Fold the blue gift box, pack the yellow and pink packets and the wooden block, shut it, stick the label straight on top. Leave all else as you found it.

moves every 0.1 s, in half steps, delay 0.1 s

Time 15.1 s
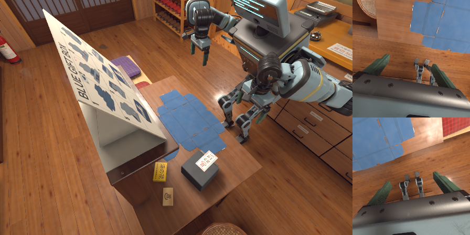C552 R530641464500600500452500588110e523601540 L575642371499600500453499588110e648610360

hold
B505501503
B518504511
B533507521
B543510527
B542510526
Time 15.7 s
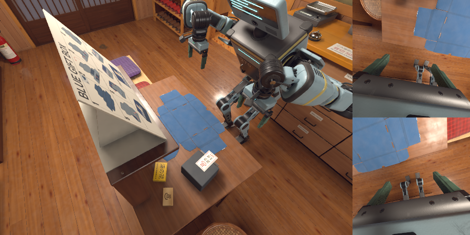C552 R525641453499600500448500586110e517601531 L573642362499600500450500586110e647610356

B530507519
B513503508
hold
hold
hold
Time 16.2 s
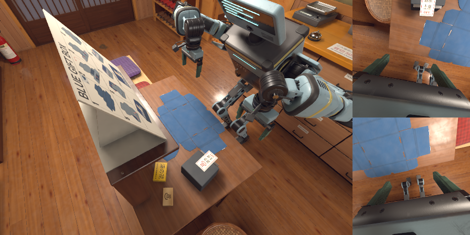C552 R519641441500600500445500583110e506601515 L572642352499600500446500584110e645610347

hold
hold
hold
R487532525500500500480 L496534522500500500480
R472568549500500500460 L489570542500500500460
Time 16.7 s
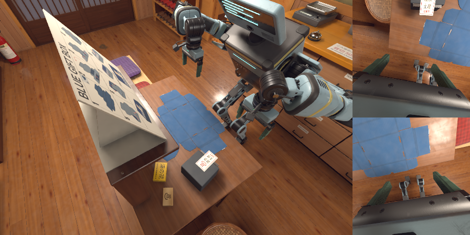C552 R518643442499600500444500583103e505603517 L571644353499600500446499584103e645611347

R466584560 L487584552
R468580558500500500461e479542564 L488582551500500500461e491518496
R471582550e483542557 L489584542
R474588543500502500480e486542549 L489586536500498500480
R479596529 L487590528
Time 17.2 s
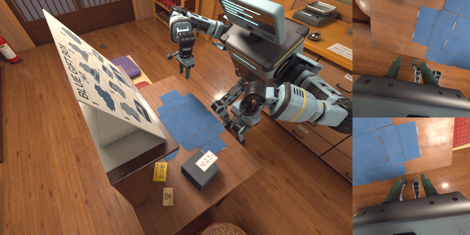C552 R509666456500600500445500584040e499615533 L568668366500600500445500584040e642617345

R485600511 L487594518
R491602496 L486596509
R495594489e492540484 L486588505e488520496
R499558492 L492554501e486516499
R500518497
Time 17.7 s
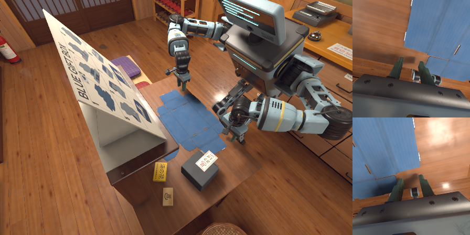C552 R507689456500600500445500584040e497625533 L565689368500600500445500583040e638624344

R500500500500500500500 L500500500
hold
R503502500 L499504502
R510516497 L495516506
R515528496 L492528514500502500500
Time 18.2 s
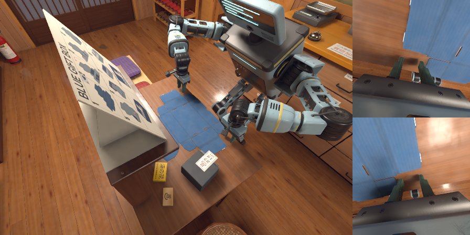C552 R507690456500600500445500584040e497626532 L564691369500600500445500583040e637625344

R514524491 L490524517
R512510484 L489510519
R512508484 L489506515
L492506511
R500508503 L491506519
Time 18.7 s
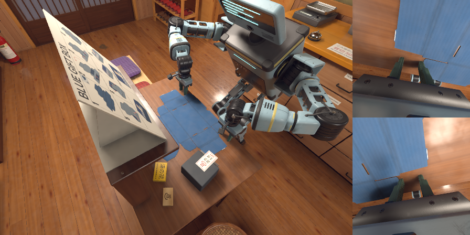C552 R510694454500600500445500584038e496628529 L562694372500600500446500584038e633627345

R495508516 L488506531
R490508537 L482506549
R484508553 L477506562
R483508547 L478506561e458496514
R488506533 L483506547e467496511
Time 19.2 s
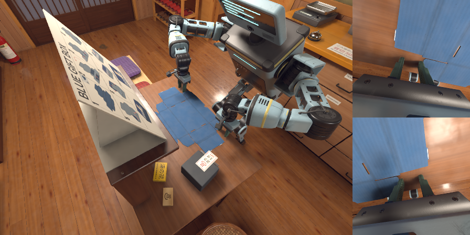C552 R507694461500600499446501584038e496628537 L559694380500600498445502584037e628626346

R494500518 L489500529e484498505
R500492507 L492490521e492494504
R502476497 L494476515
R508462489e500478493 L492464514
R512458479e503472485 L487460518
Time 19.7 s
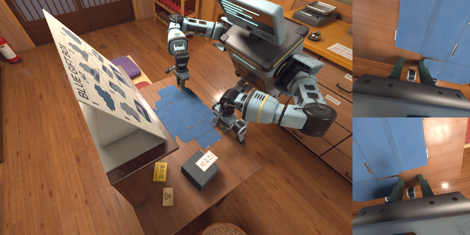C552 R506691465500600501446499584038e497628542 L558691385501600499446501584039e624624347

R511468481 L488468516
R494502508 L506502492
R479534532 L521534468
R488544521 L514544481
R507534490 L494532508
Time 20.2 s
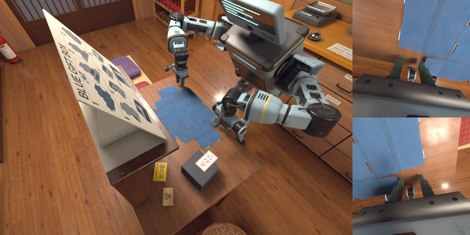C552 R504690468500600500445500584040e497626544 L559690382500600500445500584040e626623347

R514502478 L486502519
R510472483 L487472518500498500500
R512454479 L486454522
R517456473 L483456527
R521464468 L480464530e474474516
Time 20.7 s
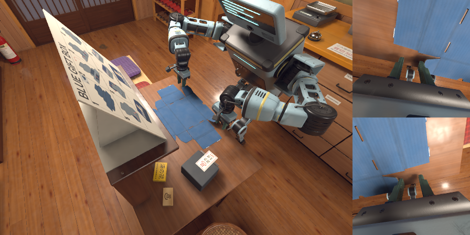C552 R508686463500600500445500584039e497626540 L556686387500600500445500584039e623623348

R522472466e502476467 L478472534
R524478463 L476478537
R524484460500500500512 L474484536500500500512
R524498460 L475498538
R524510460500500500518 L475510538500500500516
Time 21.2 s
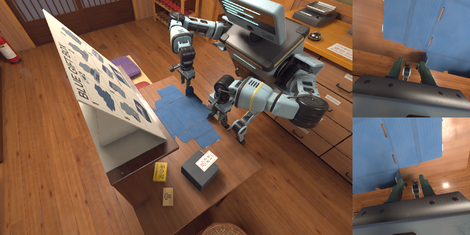C552 R514681453500600501445500584052e497621528 L550680397500600500445500584052e613618353

R521526464 L477526535
R520538470 L482538529
R515546479 L486548522
R509546487 L489546515
R505530494 L495530506e489510505
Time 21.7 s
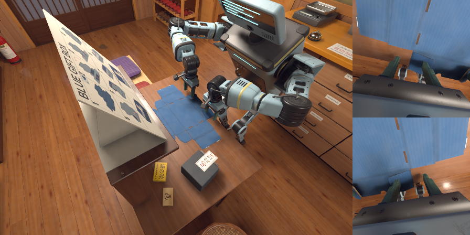C552 R519690446500600500445500584060e497626519 L545690404500600500445500584060e604623357

R501506498 L499506502e498494503
R502480494e502484497 L496478505
R503456492 L495456506
R502432497 L498432503
R499426504 L502426497
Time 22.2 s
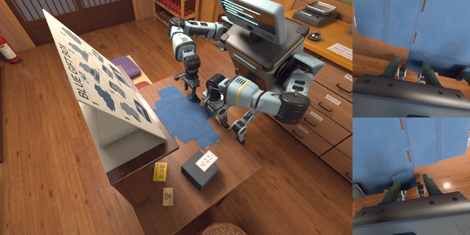C552 R520683444500600500445500584060e498622519 L544683405500600500445500584060e604618358

R496450505 L504450495
R499482502 L501484498
L500500500
hold
hold
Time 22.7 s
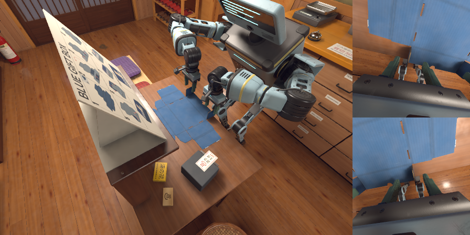C552 R519677445500600500445500584060e499619520 L544676405500600500445500584060e606615358

hold
hold
hold
R490520503478502524490e498492533 L492494494500502500500
R483536507457504545500e498490558 L485486489
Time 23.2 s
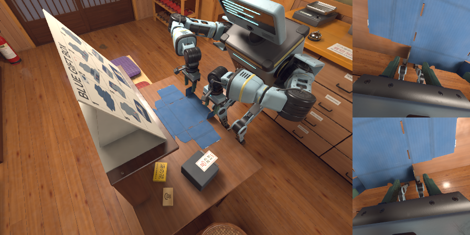C552 R519677445498600499446500584060e499619520 L544676405500600500445500584060e606615358

R486538509453504555475e500486547 L491486479500502500495
R495538504458504554500e502496507 L509492454
R501536496464504553476e499514474 L523498430500500500494
R504528495471504546500e495524462 L530500418
R502520497477502535484e497526463 L532500412500500500494
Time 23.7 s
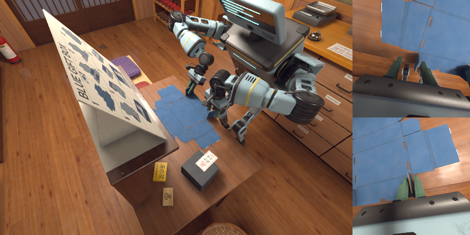C552 R517688446450578462447506584012e498620523 L547674390500600500446500584049e614616353

R500512497486502519500 L531500406
L529502402e559508476
R498508499 L519512403
L506520403
R494506498509500487500 L495532405
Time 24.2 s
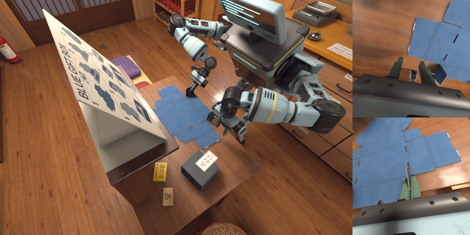C552 R517689446443570458447507584002e498621521 L553675367500600500446500584043e627619347

R492504497520500470500 L487536409500500500497
R489500495530500455500e499494529 L487526439
R488498496537500443500
R486500495540502435500
R486502495541502431500 L497500500
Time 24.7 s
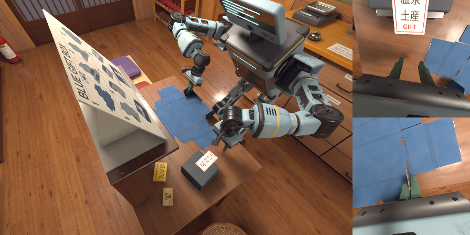C552 R515688445472593477449505586002e498619525 L551681352500600501446499584040e628624346

R488504493542502429500
R488508493542500432500
R489510492540500435500
R489512492536502440500
R491512491533502445500
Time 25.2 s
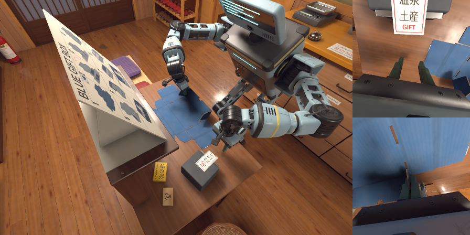C552 R511687443536592518452502588002e499629510 L551681352500600500446500584040e628624346

R493514493527502456500
R496512495520500465500
R500510497511500481500
R503508500502502494518
R503508500
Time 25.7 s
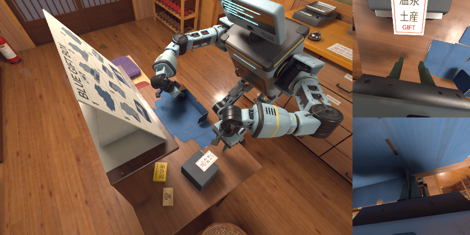C552 R510688442558575532452500588002e503638497 L551681352500600500446500584040e628624346

hold
R500498497500500500500
R495498496498498503515
R476502485489492519500
R456506475479488536500e499464504
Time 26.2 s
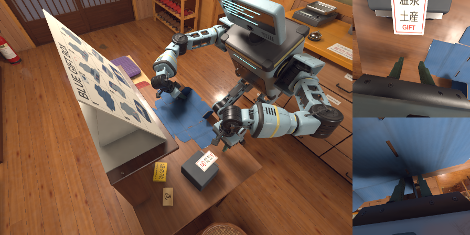C552 R509689441556577530451500587035e503638498 L551681352500600500446500584040e628624346

R455504484473490547500
R463502500468496554500
R465500521470500552500
R457496548474500543500
R452496566480500530503 L500504500
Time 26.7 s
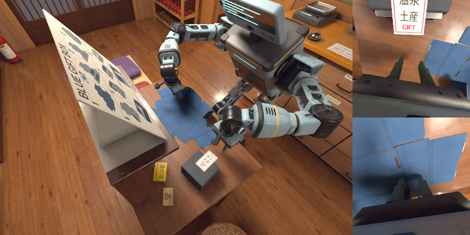C552 R497690443511599508446500584035e498626516 L551681352500600500446500584040e628624346

R449498574487500518500e491490595 L499514502
R449500574493500510504e497494582 L498522503
R447500573498500506500e501496573 L498526503
R445500572 L498524503
R445500572499500502500 L499524502
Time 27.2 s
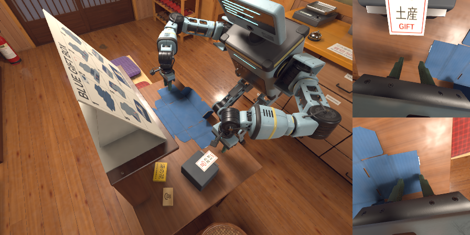C552 R484689461501600501446500584040e497624535 L550686352500600500446500584040e628626346

R453506562 L499524502e496502499
R470518545 L499524502
R484526525 L499526502
R493528510 L500530500
R499522502 L500526500
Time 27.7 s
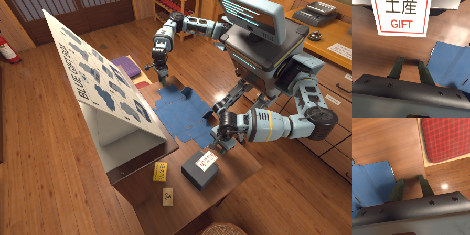C552 R475693473501600500447501585040e498627546 L550693353500600500446500584040e627628346

R501514498 L500514500
hold
hold
R504510495 L494508505
R507506490 L487504511498502499500
R512504484 L483504517
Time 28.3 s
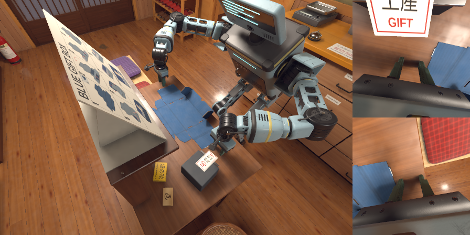C552 R475694473500600499447500585039e498628546 L550694353500600500446500584038e626629346

R514506481500500500500 L484504518
R513506482 L489504515
R509504484 L495504511
R505498489 L495498506
R504490491 L495490506
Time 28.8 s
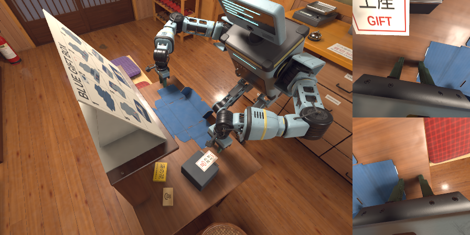C552 R477693470499600500447500585038e497628544 L547694356500600499447501585038e623629347

R507476490 L494476508
R509464487498500499500e503480492 L493462512
R511458481e502474487 L490456517
R515458476 L486458522
R518462471 L483462527
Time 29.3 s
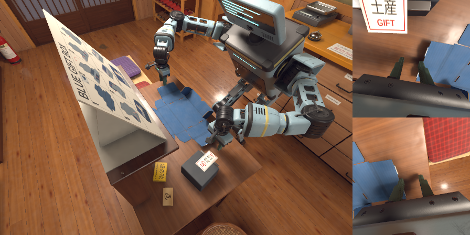C552 R477687469499600501447499585038e498624543 L547687357501600499447501585038e623626347

R517470473 L483470527
R506496492 L495496506e499494502
R489522515 L510520483e514502495
R478526526 L514524468
R469512519499500502500 L503510462500500503500
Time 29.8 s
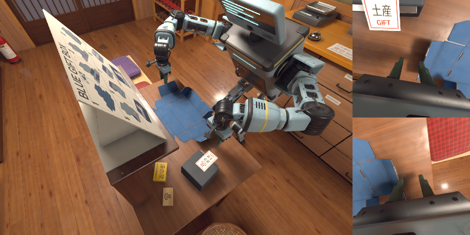C552 R479683467500600500447500585039e498623542 L546683359500600499447501585039e622623348

R449490482490500517500 L459492461491500519500
R435484440480500530500e498492476 L418484467482500531500
R450492412484500525500e496490445 L399490496484500525500
R475510402492500514500 L403508521491500513500
R492540415 L420540531
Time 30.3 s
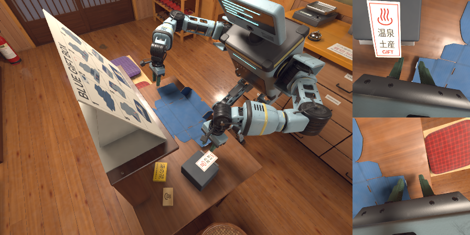C552 R466682459485598490447500585040e497623538 L533682351485598491447500585040e618624349

R500560438 L444560526498500503500
R501556468499500502500 L471554516
R501538488 L491536506
R500518500 L499518502
hold
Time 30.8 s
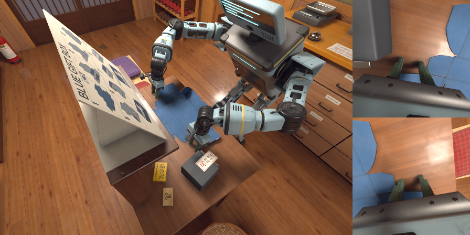C552 R465693445482598489447500585039e496628525 L520693357482598489447500585039e606630354

hold
R504508495 L496508505
R505506489 L492504511
R509506481 L487504518e486496509
R511506478 L486504519e485492511
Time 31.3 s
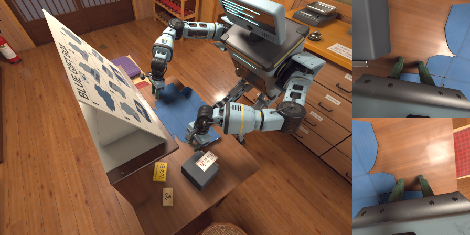C552 R466693444482598489447500585039e497628524 L519693358482598489447500585039e605630355

R510506483 L489506515
R507504487 L493504510
R506498492 L495498506
R506490492 L495490506
R505476489 L496474509
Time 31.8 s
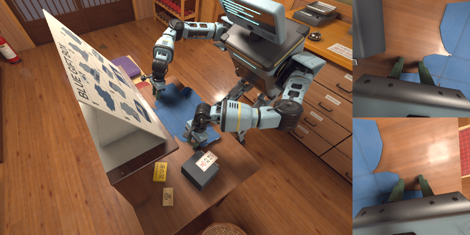C552 R467693442482598490447499585039e497628522 L517693360483598488447501585038e603629356

R509462487 L494462515
R513458482 L490458520
R513468482 L490468517
R497500508 L506500492
R481534533 L521534468
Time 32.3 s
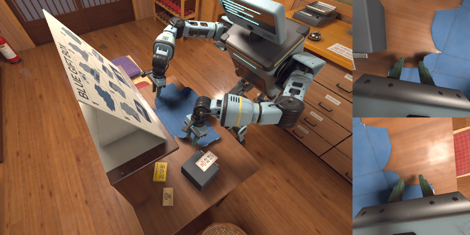C552 R468685440482598489447499585040e497625521 L517686361482598488447500585040e603626357

R486546522 L514544478
R506532492 L494532508
R514500478 L486500522e485492511
R511472481 L490472517
R512454479 L486456522
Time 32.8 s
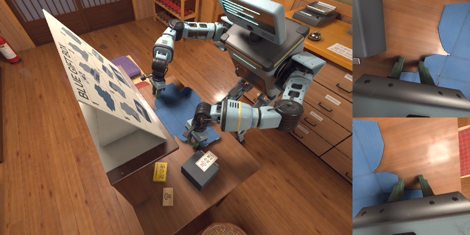C552 R468689441482598489447500585039e497627521 L517689361482598489447500585039e603627357

R517456473e505474479 L484458528
R521464468e509474474 L479464532
R522472466 L479470536
R523480462 L477478538
R522484459500500500512 L475486538500500500513
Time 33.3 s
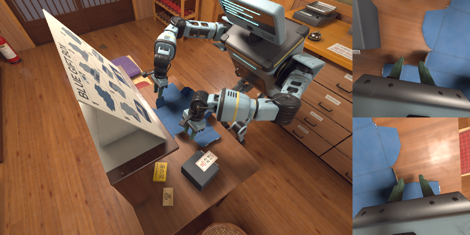C552 R472681434482598489447500585040e499622516 L513681368482598489447500585039e599624360

R525496459 L475496538
R524510460500500500520 L476510540500500500512e474496523
R520526465 L479526536
R517538470 L482538529
R514548478 L488548521
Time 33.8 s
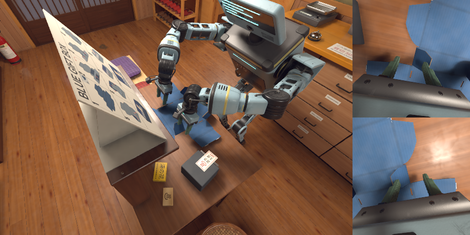C552 R478683424482598489447500585060e501623507 L506683378482598489447500585060e592624366

R511548485 L489548515
R505530494 L494530508
R501506498 L498506503
R502478497 L498478506
R503454492 L497454508
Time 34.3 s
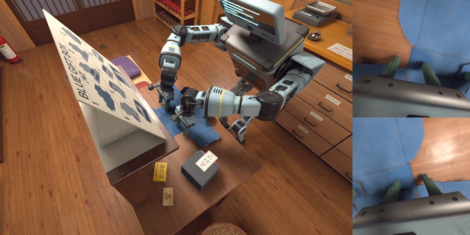C552 R480690421482598489447500585060e501627503 L505690381483598489447500585060e589628368

R501432496 L498432503
R499426502 L504426495
R499450504 L502450494e505470504
L501482498
hold
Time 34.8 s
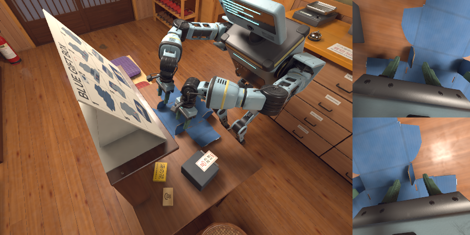C552 R480675421482598489447500585060e503620503 L505675381482598489447500585060e590621369

hold
hold
R500498500
R500498500
R500498500
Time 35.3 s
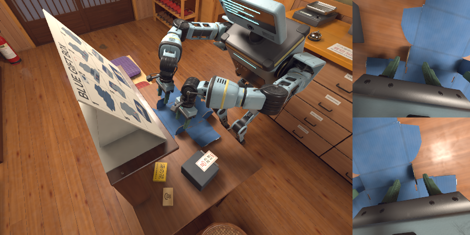C552 R480676421482598489447500585060e503620503 L505676381482598489447500585060e590621369

hold
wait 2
R489524505497500498490 L515494506493500510500
R483548507495500496472 L531488515490500517479
R485556504503500502500 L531486515
R490546493514500508475 L520488507500500500463
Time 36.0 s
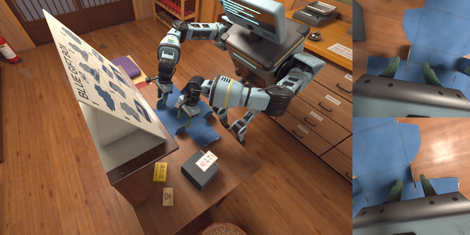C552 R478681422484598488447502585039e501623505 L508674382476596485447500585054e594619365

R491534489523500502500 L510490503504500495500
R488522489529502494500 L507494500504500495500
R489514492530504490486 L510494500504500495483
R495508494520502493500 L512492501505500494500
L512490501505500494500
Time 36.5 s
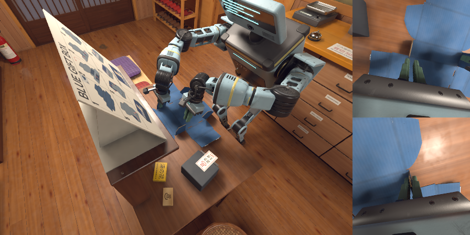C552 R475689419485599508448485584003e508629488 L512672384478597486447500585003e596617364

L510490503503500492500
L512490504503500492500
R499498502493500512500 L509494501
R502492501484500525500
R504484505477500535500
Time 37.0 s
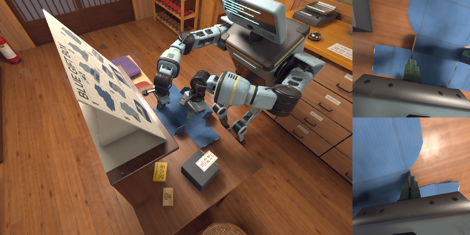C552 R475689419482598510448482584002e509628487 L515670384483598489447500585000e597616364

R508482506475500541500
R511480505471500546500e485454558
R514480508468500554500 Le502496501
R519480511464500560500
R522482511464498560500
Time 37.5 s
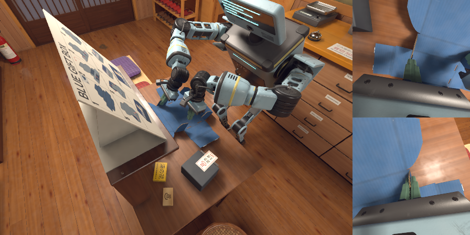C552 R478683421441580485457484589002e504615504 L515669384483598489447500585000e597616364

R522490511467498552500
R514494505478498534500
hold
hold
hold
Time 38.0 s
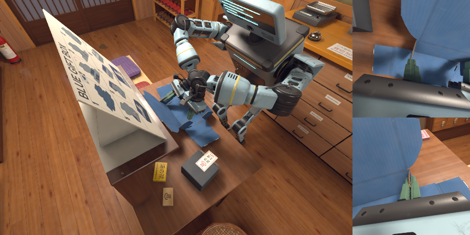C552 R482681423421554471459490591002e503615504 L515670384484598489447500585000e597616364

hold
hold
R500502497
hold
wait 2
L495514494
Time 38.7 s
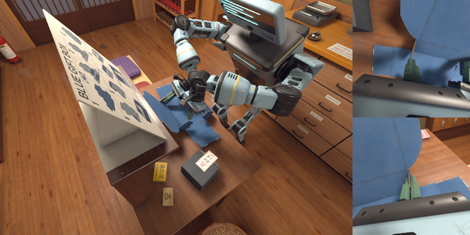C552 R482681423421555471459489591002e504615504 L515670384484598489447500585000e597616364

L491528489
L493530493
R500502500499502502528 L498522499
L502514501499500502500
R498498499
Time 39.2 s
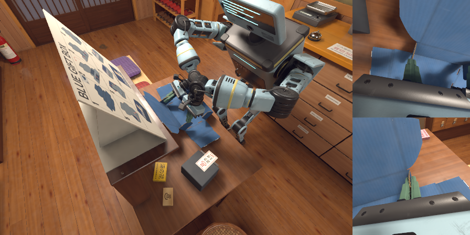C552 R482682423421554471460489591010e504616504 L513674383483598489447500585000e596619364

hold
R502498501500498497510
R518478516505494479500
R536454529512492457500
R550442536508504434500e485490575
